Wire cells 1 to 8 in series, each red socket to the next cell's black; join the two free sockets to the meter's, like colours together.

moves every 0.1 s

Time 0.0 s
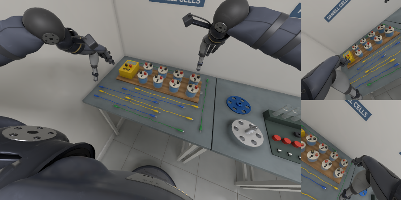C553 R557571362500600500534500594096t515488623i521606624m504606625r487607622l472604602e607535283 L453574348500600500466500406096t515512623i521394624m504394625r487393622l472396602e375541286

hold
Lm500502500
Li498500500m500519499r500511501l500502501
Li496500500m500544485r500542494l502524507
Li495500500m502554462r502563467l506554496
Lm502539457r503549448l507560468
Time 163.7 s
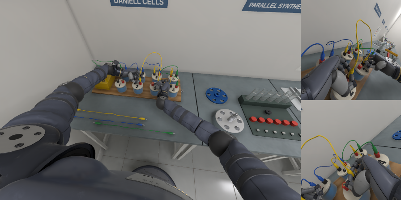C552 R514633391449537577583499556000t520536606i519558608m507545563r489543556l478542551e567602281 L485633392567555450439502420001t520464605i519441608m507454562r489457556l478458551e421585326

R499508499t500519488i504479486 L498508500
R500506499e503500500 L498506501
R501504500e503499501 L498502501498500501500
R501502500e502500500 L499501501
Re501500499 L499500501
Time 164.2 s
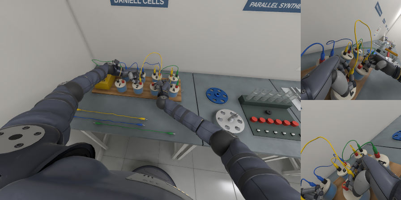C553 R514632390449538577583499556000t519536606i518558609m507545563r489543556l478542551e569601281 L486633391566554449439500421001t519464605i518442608m507454562r489457556l477458551e421585325

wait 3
Li505521484l501500500
hold
hold
L499500500t500490495i503512493
L500498500501500501500t499500500i500501500l499500500
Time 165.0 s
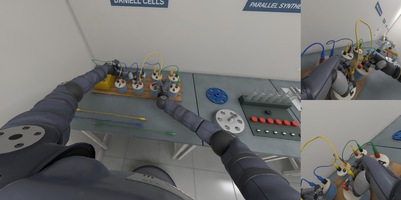C553 R514633390449538577583499556000t519536606i518558609m507545563r489543556l478542551e569601281 L486633391566555449439499421001t519464606i521442609m507454562r489457556l478458551e421585325

L501491501505500506500t500502500i499498500
L502483502508500511500t500503501i497497500
L501482501509500511500t501503500i499496499l501500500
L501488501507500508500t501504501i499496500l501500500
L501495501504500505500t500502500m500501504r500501502l501502502
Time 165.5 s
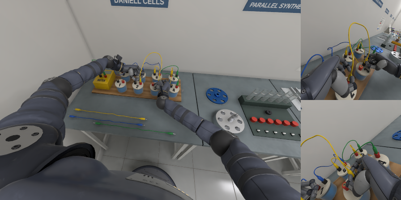C553 R514633390449538577583499556000t519536606i518558609m507545563r489543556l478542551e569601281 L486627392557570457439500421009t519469607i518436609m507455562r489457556l477458551e413578324

Lt499501500i499499500m500502507r500502506l501501503
Li500500499m500502507r500501505l501502506
L500500500t499495500i501505499m499501508r500501508l501501507
Li501506499
L500500500
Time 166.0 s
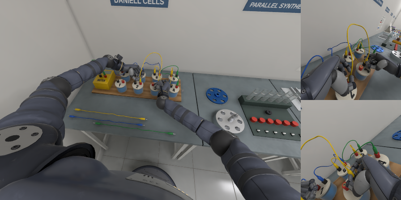C553 R514633390449538577583499556000t519536606i518558609m507545563r489543556l478542551e569601281 L486627392556571457439500421001t518465607i519441608m506457574r490459566l478461559e412578324

Li500505500
Lt500499500i500505500
Lt500499500i500505500
Lt500498500i501505500
Lt500501500i500501500
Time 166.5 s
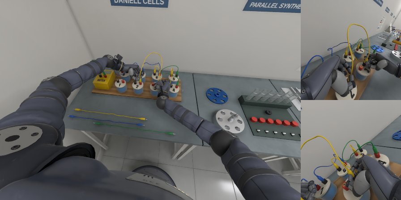C553 R514633390449538577583499556000t519536606i518558609m507545563r489543556l478542551e569601281 L486627392556571457439500421000t518464607i519446609m506457574r490459566l478461559e412578324

Lt500498498i500503498m500499500r500500499
Lt501494497i501506497m500500497r500500497l501500498
L500501500t501493496i502507496
L499504500t501493497m500500497r500500497l501500497
L499507499i501507496m500500497r500500497
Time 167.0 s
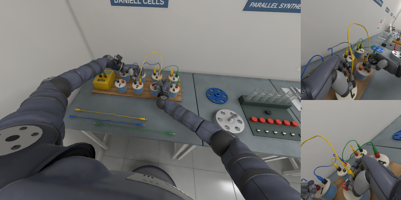C553 R514633390449538577583499556000t519536606i518558609m507545563r489543556l478542551e569601281 L486627392556571457439500420000t518464606i521447608m506457570r490459563l479461557e413578324

L498510499i500506497m501500497l501500498
L497513499m501500497r500500497l500500498
L496515498m500500497l500500498
L495517498m500500497r500499497l500500498
L495517499m500500497r500499497l500499498
